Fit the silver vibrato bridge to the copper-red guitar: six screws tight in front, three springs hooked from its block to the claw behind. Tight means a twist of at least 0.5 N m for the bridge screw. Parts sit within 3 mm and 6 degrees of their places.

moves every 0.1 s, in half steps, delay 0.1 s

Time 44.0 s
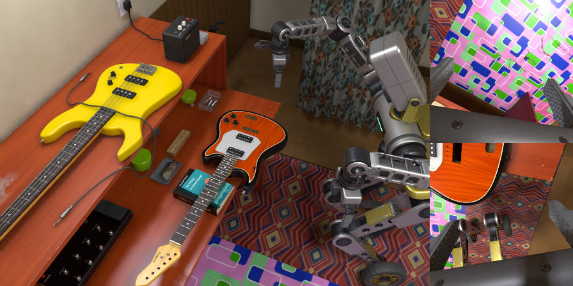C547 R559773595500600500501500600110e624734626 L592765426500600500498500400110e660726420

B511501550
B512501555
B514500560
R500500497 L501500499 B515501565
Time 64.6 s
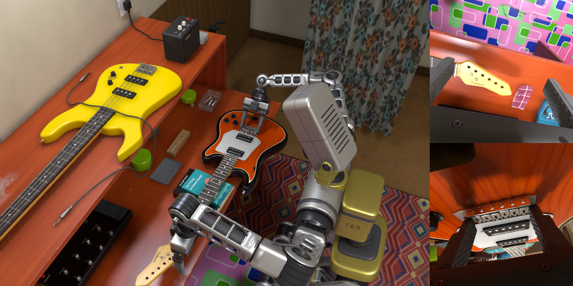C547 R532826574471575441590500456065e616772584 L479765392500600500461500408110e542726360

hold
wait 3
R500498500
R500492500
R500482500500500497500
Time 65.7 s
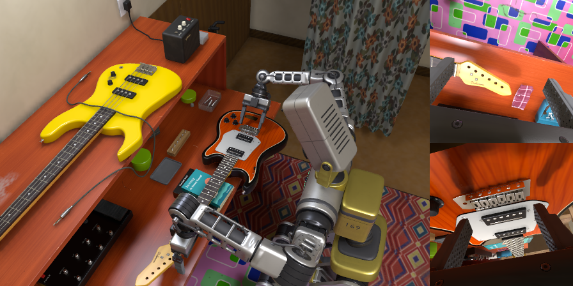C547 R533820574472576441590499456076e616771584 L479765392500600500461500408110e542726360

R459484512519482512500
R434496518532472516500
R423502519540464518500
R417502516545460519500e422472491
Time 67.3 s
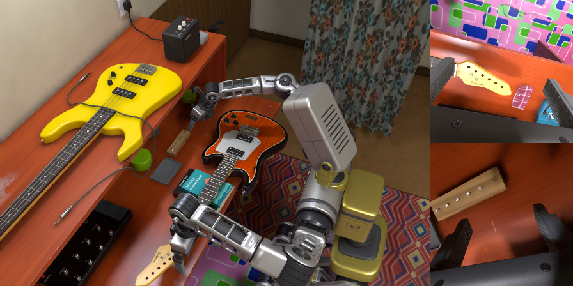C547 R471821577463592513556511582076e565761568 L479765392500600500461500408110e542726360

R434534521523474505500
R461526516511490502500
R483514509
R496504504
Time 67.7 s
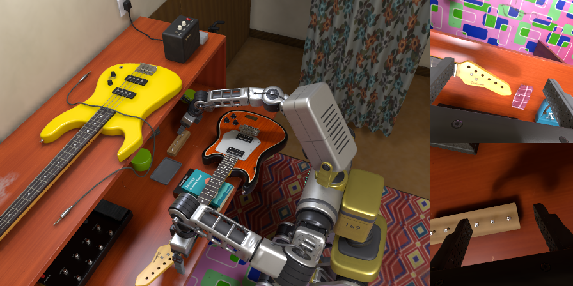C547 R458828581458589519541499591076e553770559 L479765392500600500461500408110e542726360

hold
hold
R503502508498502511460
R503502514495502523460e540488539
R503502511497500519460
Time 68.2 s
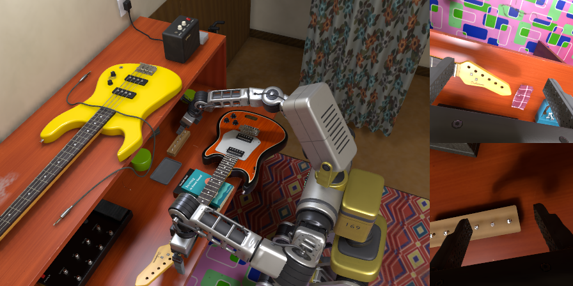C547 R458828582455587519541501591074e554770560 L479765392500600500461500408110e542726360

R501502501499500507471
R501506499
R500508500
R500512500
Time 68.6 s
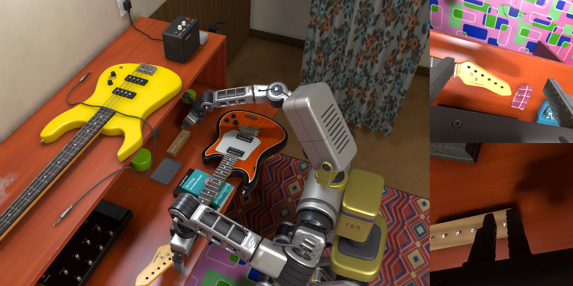C547 R459828583448583518541506591014e558769564 L479765392500600500461500408110e542726360

R499514499
R500518500
R500520500
R500518500
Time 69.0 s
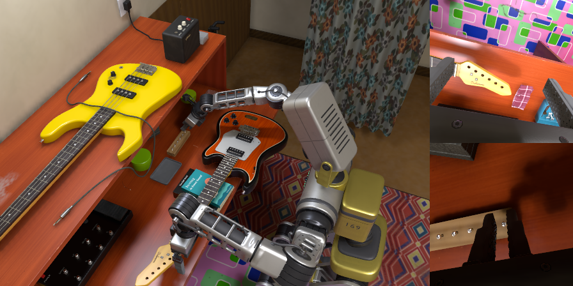C547 R459832583448583518541506591014e557771564 L479765392500600500461500408110e542726360

R500512500
hold
R500502500
hold
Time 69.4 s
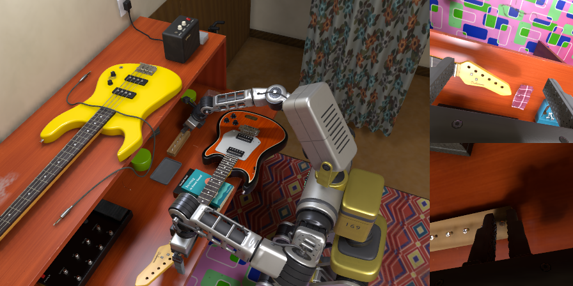C547 R459834583448583518541506591014e557772564 L479765392500600500461500408110e542726360

hold
hold
R500500500500500500486
hold
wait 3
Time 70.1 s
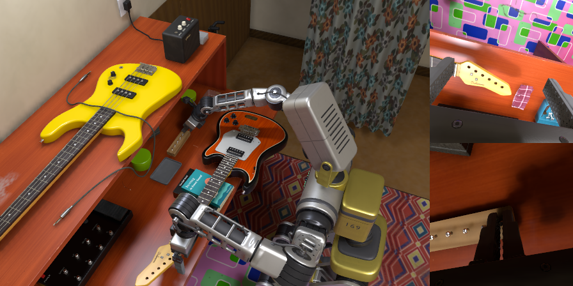C547 R459835583448583518541506591005e557772564 L479765392500600500461500408110e542726360

hold
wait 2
R501496501
R501490501
R501482501
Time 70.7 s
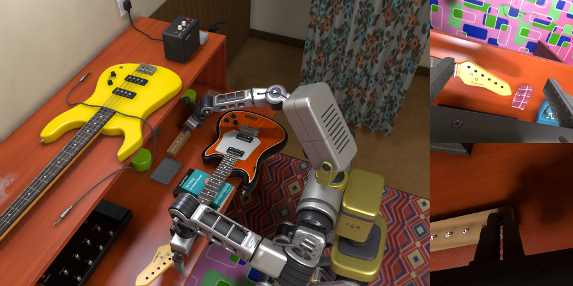C547 R459834583448583518541506591005e557772564 L479765392500600500461500408110e542726360

R503476500
R510466495
R522454488
R543446483
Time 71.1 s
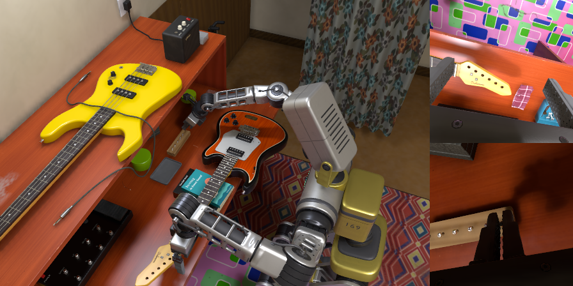C547 R460829583448583518541506591005e559769565 L479765392500600500461500408110e542726360

R567448477499500499500
R588462478498500496500
R603480483497500494500
R610490487497502494500
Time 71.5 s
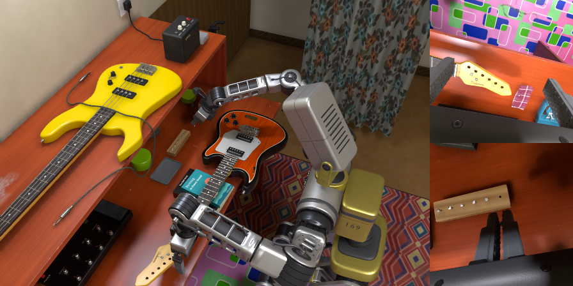C547 R474818578448584518541506591005e573759573 L479765392500600500461500408110e542726360

R613494487497502494500
R609494488497502494500
R600496492497500494500
R599496490497500494500
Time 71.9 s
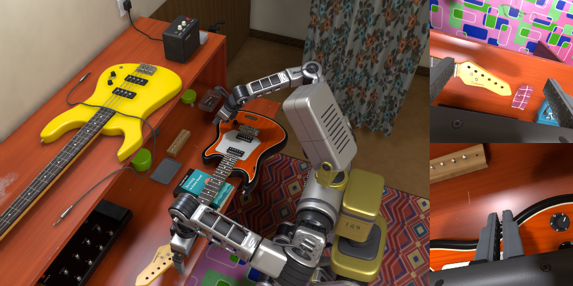C547 R497816576451585517543506590005e594757580 L479765392500600500461500408110e542726360

R604494490497502494500
R603496489497502494500
R593504488
R576514483498500496500
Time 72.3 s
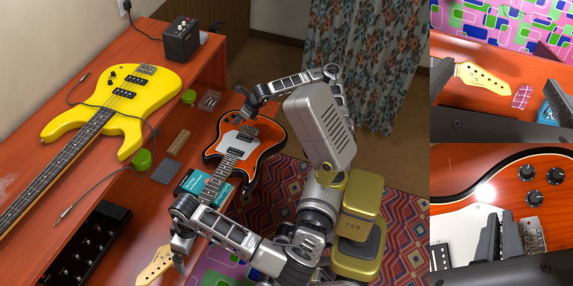C547 R519815574453587516544507590005e615764583 L479765392500600500461500408110e542726360

R557522482
R543526483
R536524484
R524516489
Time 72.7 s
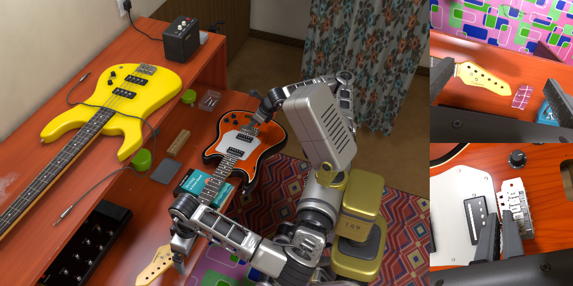C547 R533819570455588516544507590005e627772582 L479765392500600500461500408110e542726360

R510508495
R503502500
hold
hold
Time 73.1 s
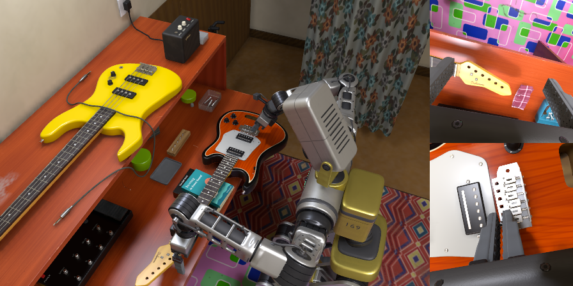C547 R536821569455588515544507590005e629774582 L479765392500600500461500408110e542726360

hold
R500502500503500500500
R501504501
R501508501503500500500
R500508500
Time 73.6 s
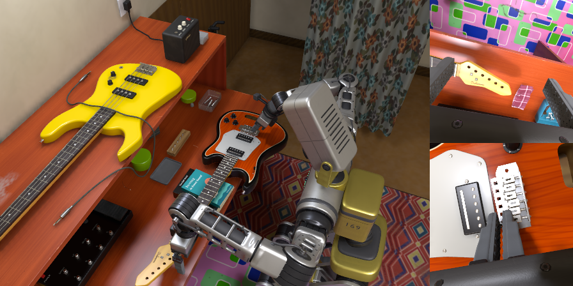C547 R536821569455588517544505590005e629774582 L479765392500600500461500408110e542726360

R499506499
R500504500
R500504500
R500506500
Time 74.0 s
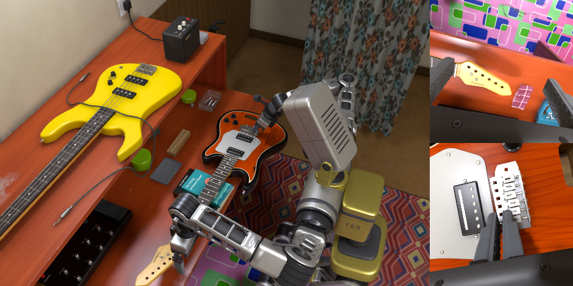C547 R536823569455588517544505590005e629774582 L479765392500600500461500408110e542726360

R500506500
R500504500
R500504500
R500504500
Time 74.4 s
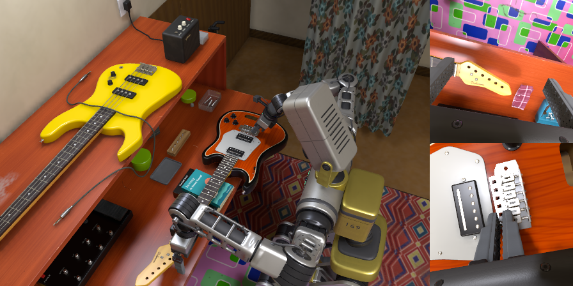C547 R536824569455588517544505590005e629775582 L479765392500600500461500408110e542726360

R500504500
R500504500
hold
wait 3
R501502501500500500510
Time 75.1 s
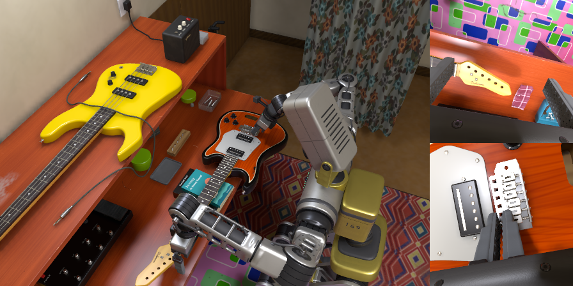C547 R536824569455588517544505590005e629775582 L479765392500600500461500408110e542726360

R501502501500500500509
hold
hold
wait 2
R500496500
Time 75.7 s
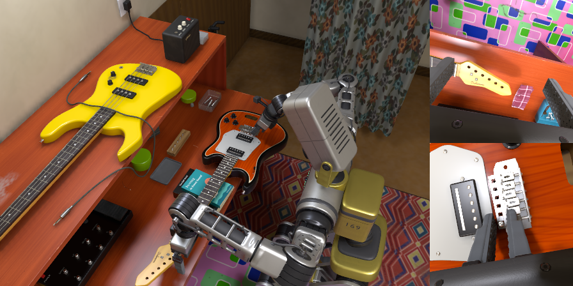C547 R536825569455588517544505590014e630775582 L479765392500600500461500408110e542726360

R500486500
R482480505
R451480515503500500500
R419482520506500500500
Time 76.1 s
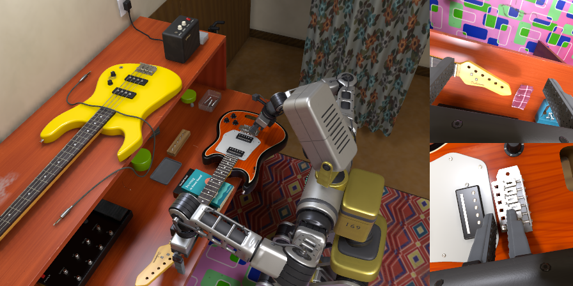C547 R533822570455587517544505590014e628774582 L479765392500600500461500408110e542726360

R396484524507500501500
R383490523504500504500
R378494521502502504500
R376498517499502504500
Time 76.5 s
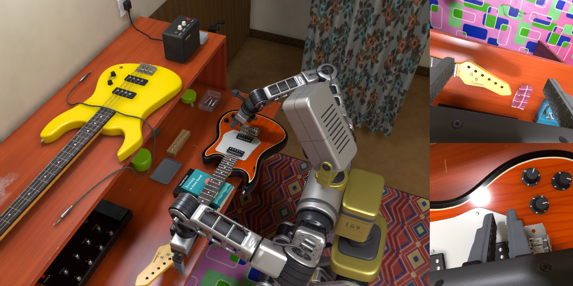C547 R514819574454586521544502590014e607763583 L479765392500600500461500408110e542726360

R376504511
R377510507497500506500e390496466
R377516504499498507500
R377522504500496506500
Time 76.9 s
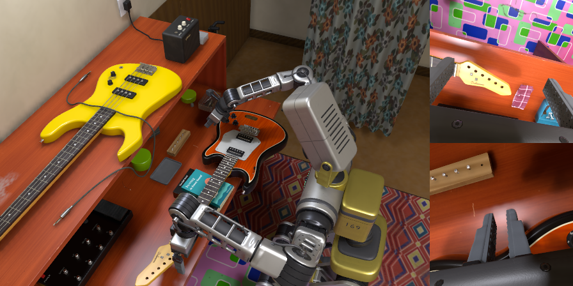C547 R483820576452585520545505589014e583760578 L479765392500600500461500408110e542726360

R378526502500496506500
R397528503502496504500
R430528509
R461520510502498504500
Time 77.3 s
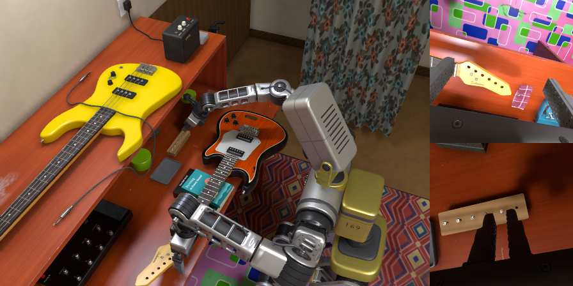C547 R461825576450584518542506591014e560768566 L479765392500600500461500408110e542726360

R486510506
R497502503501500501500
hold
hold
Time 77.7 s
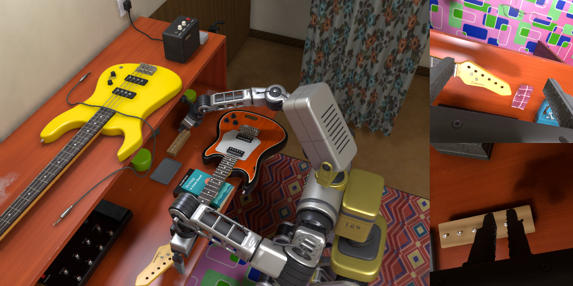C547 R456828577448584518541506591014e556771562 L479765392500600500461500408110e542726360

R501500501
hold
R501506501
R501518501500500503500
R503528500
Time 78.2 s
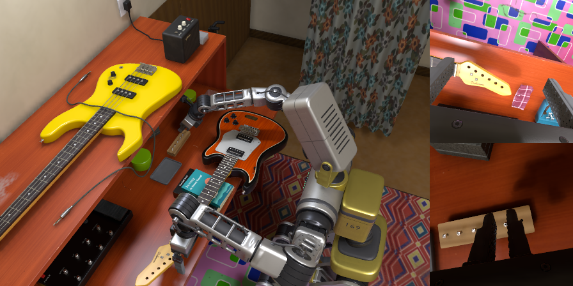C547 R456828578448583519541506591014e556771563 L479765392500600500461500408110e542726360

R503526500
R500520500
R499514501
R500508500
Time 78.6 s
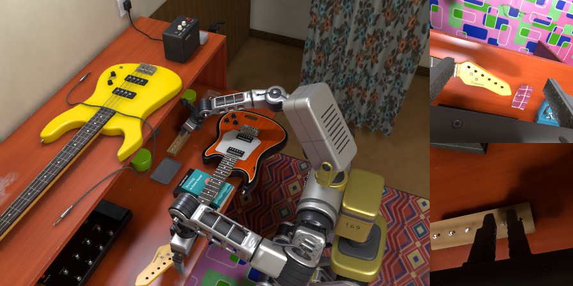C547 R457833578447583519541506591014e556774563 L479765392500600500461500408110e542726360

R500504500
hold
hold
hold
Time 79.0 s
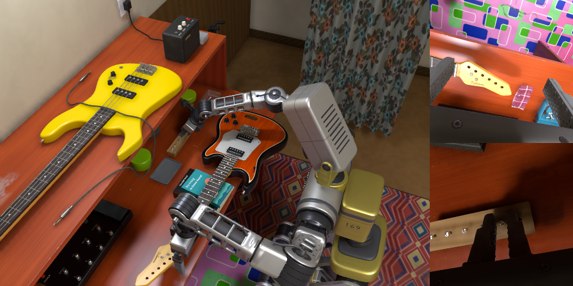C547 R457835578447583519541506591014e556774563 L479765392500600500461500408110e542726360

R500500500500500500486
hold
hold
hold
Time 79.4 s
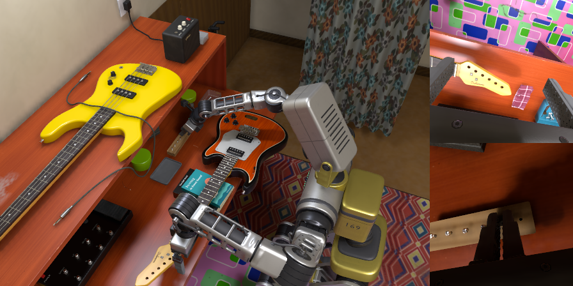C547 R457834578447583519541506591005e556774563 L479765392500600500461500408110e542726360

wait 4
R500498500
R501490499
R503482500
R504474501
R511466497
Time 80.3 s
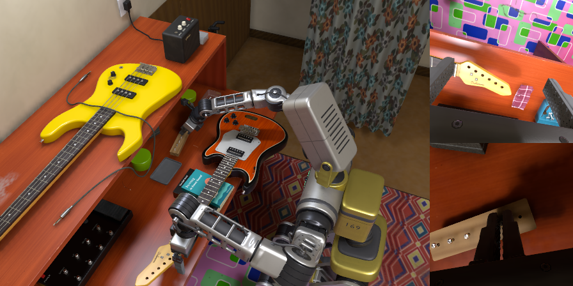C547 R457833578447583519541506591005e557773563 L479765392500600500461500408110e542726360

R522452491
R542444484
R567448480e565446538
R588460484498502496500
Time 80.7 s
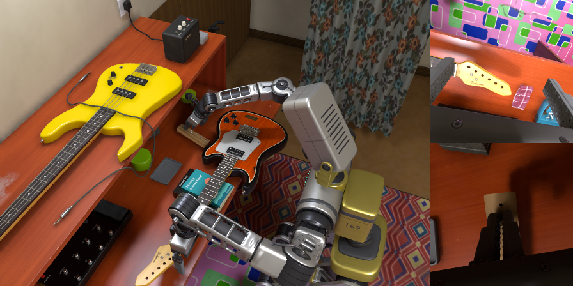C547 R464822575447583519541506591005e563767568 L479765392500600500461500408110e542726360

R603478491497502494500
R610492498495500493500
R615496502497500492500
R615506505497502489500
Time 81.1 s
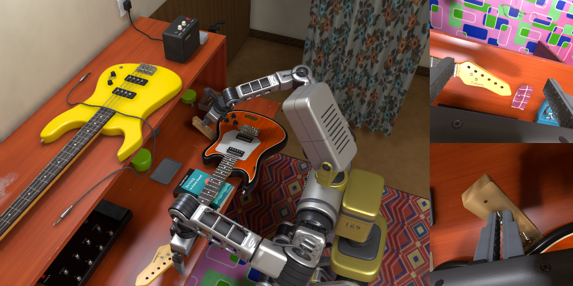C547 R482815573447583518541507591005e581759577 L479765392500600500461500408110e542726360

R608516504495504487500
R599500501497502492500
R603494503498500493500e595516512
R603496500497500494500
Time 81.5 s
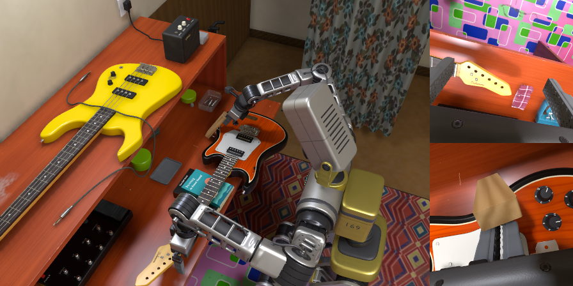C547 R509815574453586517543506590005e602762583 L479765392500600500461500408110e542726360

R592504495497502494500
R575514490
R557522485500500497500
R543526483
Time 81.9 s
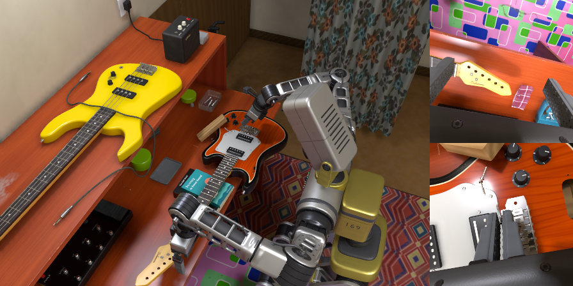C547 R527817573455588516544506590005e620768583 L479765392500600500461500408110e542726360

R533524484
R524516489
hold
hold
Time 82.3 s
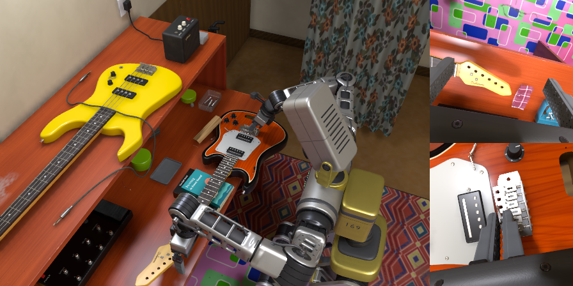C547 R533821570455588516544506590005e627773582 L479765392500600500461500408110e542726360

hold
R488496478 L510512504512504505460
R474492457499500499500 L522524509525510512460
R467496453495500490500 L527532512533512517468
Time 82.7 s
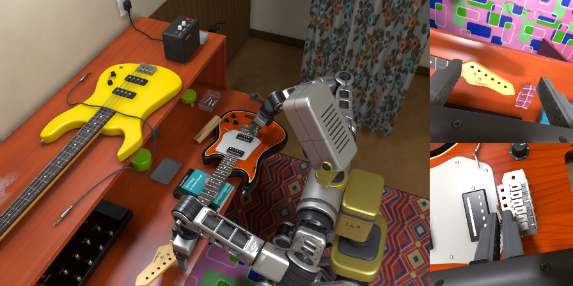C547 R532820567456588516544506590005e625772583 L481767393497600506459504409077e543727358

R466504460491498483500e425450502 L529534519536514517500
R463506463491498481500e421452498 L528536523538514518500e531596436
R463506463491498481500e419462493 L524542536536518523500e536586452
R464512462491498481500 L519544553534520525500e535570465
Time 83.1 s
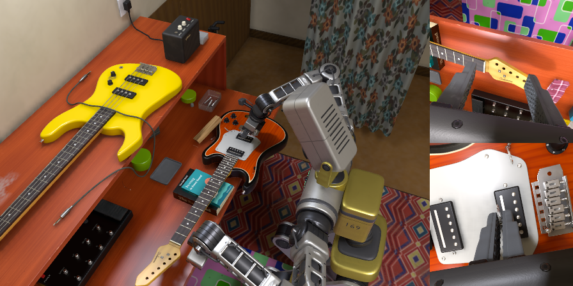C547 R524821558467594510544506590005e610763583 L487775397485593533448521418060e550746342

R475514471492500488500 L501536569519518520500
R487512485 L481526577502512515500
R494512495 L472516569491506510500
R497508497 L474504549488500508500e450470525
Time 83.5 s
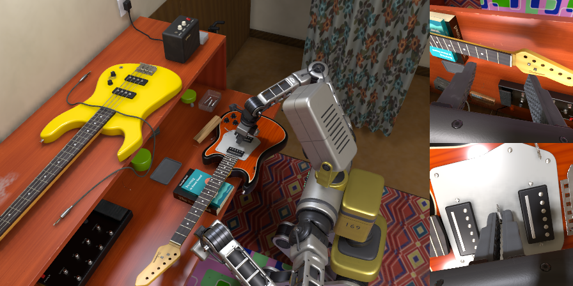C547 R520824553474596506544506589005e597759581 L486782412477587544435520427060e549757338

R500504497 L476496538487498505500e480432533
R501504499 L479494538489498503500e490414543
R500504500 L478490545486496503500e484414553
R500506500 L474472563482484505500e478394583
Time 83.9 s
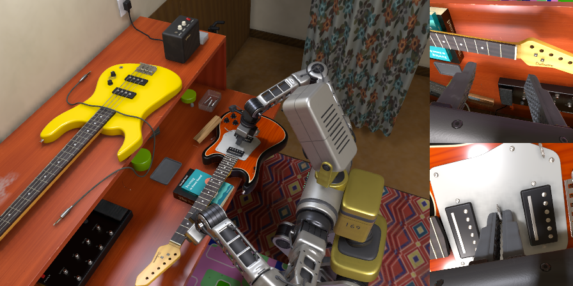C547 R519825552474596506544506589005e597759581 L481782420474589537435512425060e542745346

R500506500 L475458583480474506500e475394604
R500506500 L491454578490472507500e478432583
R499504499 L504460552499476507500e488470543
L507476522503486506500e495490514
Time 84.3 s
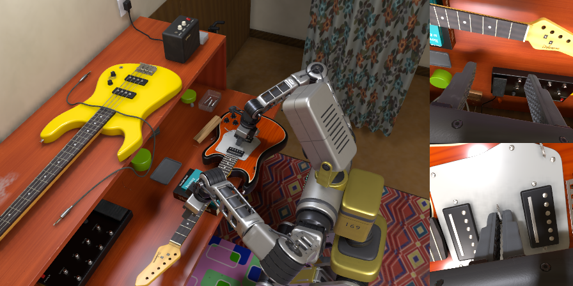C547 R519826552474596506544506589005e597759581 L477775436466592521447500415060e536725364

L502492507501494501500
hold
hold
R500500500500500500510
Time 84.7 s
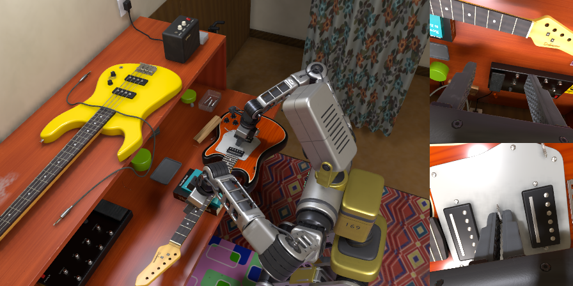C547 R519826552474596506544506589005e596759581 L478772439463591519454500411060e536723366

R500500500500500500509
hold
hold
hold
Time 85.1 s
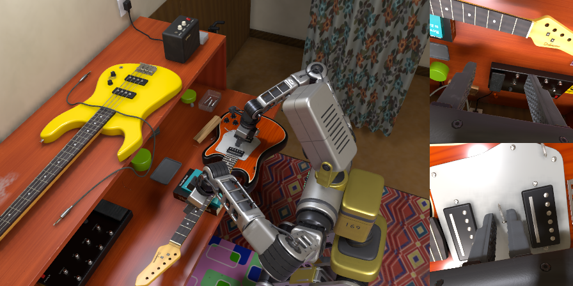C547 R519826552474596506544506589014e596759581 L478772439463591519453500411060e536724366

R500496500
R501490501
R501482501
R501478501
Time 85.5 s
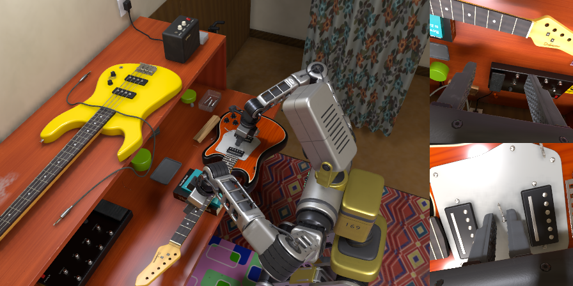C547 R519825552474596506544506589014e597759581 L478772439463591519453500411060e536724366

R500470497502490507500
R498464493502474518500
R500460492504462528500
R500460489507458534500
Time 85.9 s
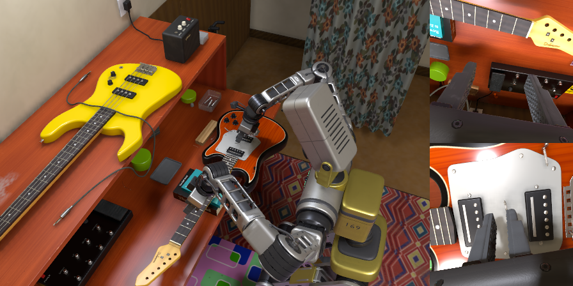C547 R519819552467594505535508593014e601759582 L478772439463591519453500411060e536724366

R500462489509458535500
R501462487511460535500
R501464487513464533500
R501470490510472528500
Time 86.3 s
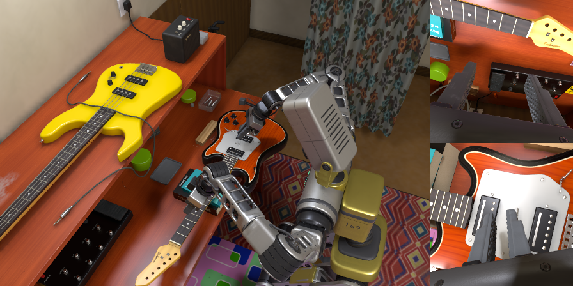C547 R520809549441581495499505600014e615765584 L478772439463591519453500412060e536724366

R500482494506484517500
R499494499505494507500
R500500500501498501500
hold
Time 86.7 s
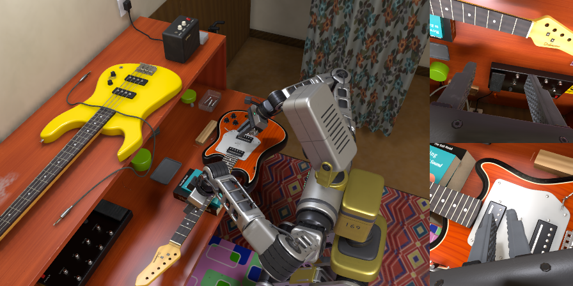C547 R519806548434574492488499599014e621769583 L478772439463591519453500411060e536724366

R500500500
B496500500
B485500500
B471500500
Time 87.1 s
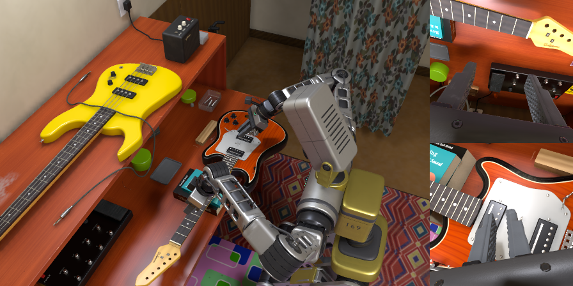C547 R520806547434575492488500599014e621769583 L479772438463591519453500411060e536724366

B457500500
B448500499
B442500499
B440500499
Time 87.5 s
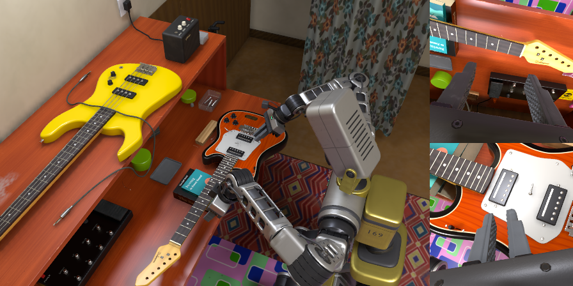C547 R539806540434575492488500599014e637769577 L497772431463591519453500412060e552724360

B443500500
B450500500
B460500500
B472500500
